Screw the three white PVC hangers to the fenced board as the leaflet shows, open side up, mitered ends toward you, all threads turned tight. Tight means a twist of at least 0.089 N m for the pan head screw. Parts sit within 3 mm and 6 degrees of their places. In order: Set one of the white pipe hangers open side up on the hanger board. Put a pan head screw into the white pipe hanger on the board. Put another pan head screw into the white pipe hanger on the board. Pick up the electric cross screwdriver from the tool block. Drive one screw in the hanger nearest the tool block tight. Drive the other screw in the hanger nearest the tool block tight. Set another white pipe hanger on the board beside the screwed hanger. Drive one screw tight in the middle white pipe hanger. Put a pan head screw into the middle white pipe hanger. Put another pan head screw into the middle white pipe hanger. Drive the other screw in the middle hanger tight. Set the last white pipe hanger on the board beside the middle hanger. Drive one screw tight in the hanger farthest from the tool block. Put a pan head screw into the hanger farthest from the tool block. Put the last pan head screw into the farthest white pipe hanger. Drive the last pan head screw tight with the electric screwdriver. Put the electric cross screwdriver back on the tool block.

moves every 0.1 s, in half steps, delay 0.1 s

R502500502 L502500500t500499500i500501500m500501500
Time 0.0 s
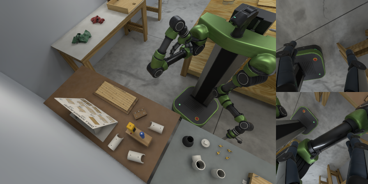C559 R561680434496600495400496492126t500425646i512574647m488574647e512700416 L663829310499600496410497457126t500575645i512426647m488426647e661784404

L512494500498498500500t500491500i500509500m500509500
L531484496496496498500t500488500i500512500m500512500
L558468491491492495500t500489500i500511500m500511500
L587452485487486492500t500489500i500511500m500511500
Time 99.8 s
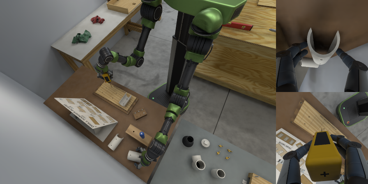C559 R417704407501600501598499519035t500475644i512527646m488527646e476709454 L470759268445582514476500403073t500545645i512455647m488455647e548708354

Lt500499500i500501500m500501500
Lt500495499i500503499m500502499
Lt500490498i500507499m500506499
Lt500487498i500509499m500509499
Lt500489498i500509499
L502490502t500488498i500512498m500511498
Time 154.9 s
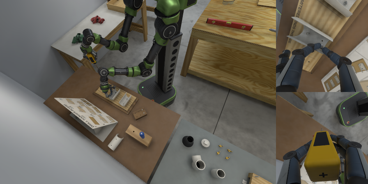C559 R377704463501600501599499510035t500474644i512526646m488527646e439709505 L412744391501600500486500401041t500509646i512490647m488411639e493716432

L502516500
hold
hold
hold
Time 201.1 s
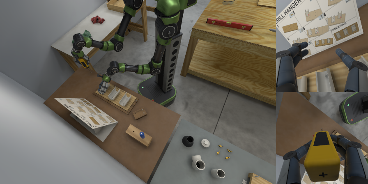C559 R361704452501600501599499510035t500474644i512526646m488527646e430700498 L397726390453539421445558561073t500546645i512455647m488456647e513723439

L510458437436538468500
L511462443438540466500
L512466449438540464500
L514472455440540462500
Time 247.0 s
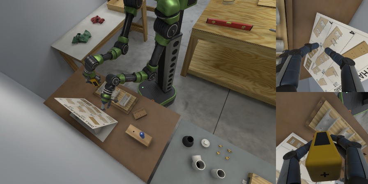C559 R387719408503600500598497520035t500475644i512527646m488527647e444695480 L415719349467591474470464412051t500516646i512484647m488410639e501717422

R501498504
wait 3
R502502502
R502508502
R502512502
R501514504
R501516504
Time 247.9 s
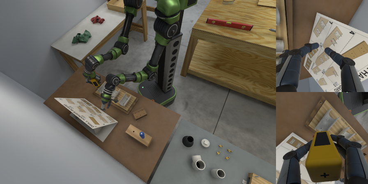C559 R387719408503600500598497520035t500475644i512527646m488527646e444695480 L416719349467591474470464412051t500516646i512484647m488410639e501717422

hold
R501518504
hold
hold
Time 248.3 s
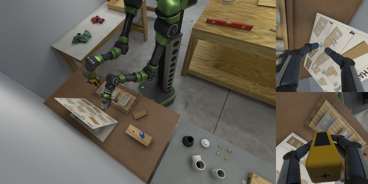C559 R387719408503600500598497520035t500475644i512527646m488527646e444695480 L416719349467591474470464412051t500516646i512484647m488410639e501717422

Rt500531486
R501516504
R501518504
hold
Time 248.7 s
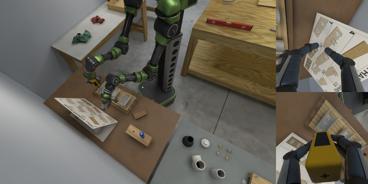C559 R387719408503600500598497520035t500475644i512527646m488527646e444695481 L416719349467591474470464412051t500516646i512484647m488410639e501717422

hold
hold
R501516504
R501516504
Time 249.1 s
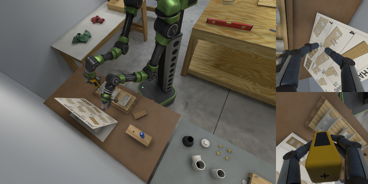C559 R387720408503600500598497520035t500475644i512527646m488527646e444695481 L416719349467591474470464412051t500516646i512484647m488410639e501717422

R501516504
R501516504
R501516504
R503516504
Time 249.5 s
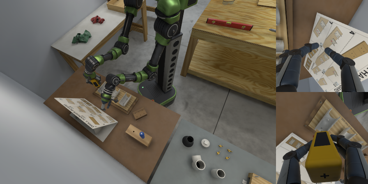C559 R387720408503600500598497520035t500475644i512527646m488527646e444695481 L416719349467591474470464412051t500516646i512484647m488410639e501717422

R503516504
R503516504
R501516504
R501516504i500470488
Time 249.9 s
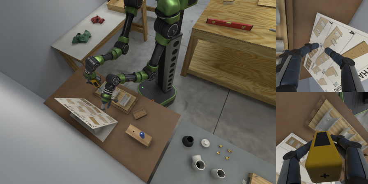C559 R387721408503600500598497520035t500475644i512527646m488527646e444696481 L416719349467591474470464412051t500516646i512484647m488410639e501717422

R501518504
hold
hold
hold
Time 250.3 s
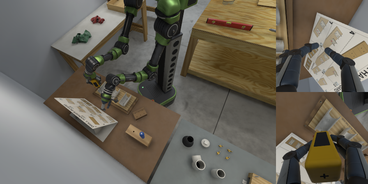C559 R387721408503600500598497520035t500475644i512527646m488527646e444696481 L416719349467591474470464412051t500516646i512484647m488410639e501717422

R503516504
R501516504
hold
R501518504
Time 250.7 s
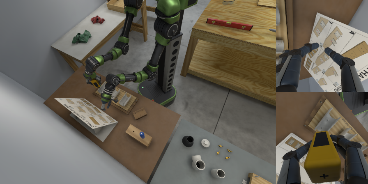C559 R387722408503600500598497521035t500475644i512526645m488527646e444696481 L416719349467591474470464412051t500516646i512484647m488410639e501717422

hold
hold
hold
hold
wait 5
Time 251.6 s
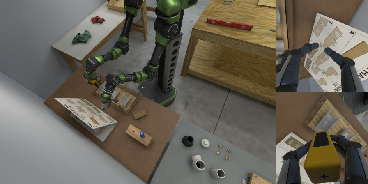C559 R387722408503600500598497522035t500475644i512526645m488527646e444696481 L416719349467591474470464412051t500516646i512484647m488410639e501717422

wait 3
R501510506502492498500 L505482511
R501504504502482498500 L510462519
R501498504502482500500 L520432533
R503492504500488500500 L527412544
